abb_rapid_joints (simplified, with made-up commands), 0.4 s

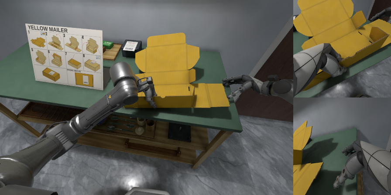R joints 28 65 -32 94 95 -35 38, 684 -344 45, 3 79 -61, 99 -10 -9, 104, tips 9 -9 133, 24 112 135, 7 110 135, -12 110 132. L joints 31 25 -37 126 39 -94 69, 526 19 51, -30 -41 -86, -96 15 26, 0, tips 17 -40 134, 25 -54 136, 6 -54 133, -11 -53 128. Torso joints 627. Base. Camera 132 8 562, 64 8 -76, 12 -99 0
T_ROB_R: MoveAbsJ [27.9,64.5,-32.2,94.4,95.0,-35.0,37.8], v10, fine, tool0;
T_ROB_R: g_MoveTo 103.7;
T_ROB_R: Set_thumb [8.9,-9.3,133.3];
T_ROB_R: Set_index [24.4,112.1,135.0];
T_ROB_R: Set_middle [6.5,110.3,135.5];
T_ROB_R: Set_ring [-11.5,110.5,131.7];
T_ROB_L: MoveAbsJ [30.9,24.5,-36.7,125.8,38.9,-93.9,69.0], v10, fine, tool0;
T_ROB_L: g_MoveTo 0.0;
T_ROB_L: Set_thumb [16.9,-40.4,134.2];
T_ROB_L: Set_index [24.7,-54.2,135.7];
T_ROB_L: Set_middle [5.8,-53.8,132.6];
T_ROB_L: Set_ring [-11.1,-52.6,128.2];
Set_torso [627.0];
Set_base [0.0,0.0,0.0];

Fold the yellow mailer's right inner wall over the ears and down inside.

T_ROB_R: MoveAbsJ [28.7,62.3,-35.6,97.5,86.1,-31.8,46.0], v100, fine, tool0;
T_ROB_R: g_MoveTo 103.6;
T_ROB_R: Set_thumb [8.7,-10.0,133.3];
T_ROB_R: Set_index [24.5,112.4,135.0];
T_ROB_R: Set_middle [6.2,112.9,135.5];
T_ROB_R: Set_ring [-11.1,113.2,131.0];
T_ROB_L: MoveAbsJ [31.0,24.4,-37.3,125.5,38.5,-94.1,69.2], v10, fine, tool0;
T_ROB_L: Set_thumb [21.9,-77.4,114.2];
T_ROB_L: Set_index [18.7,-28.2,121.7];
T_ROB_L: Set_middle [5.8,-46.8,128.6];
T_ROB_L: Set_ring [-11.2,-57.3,131.0];
Set_base [0.1,-0.1,0.0];
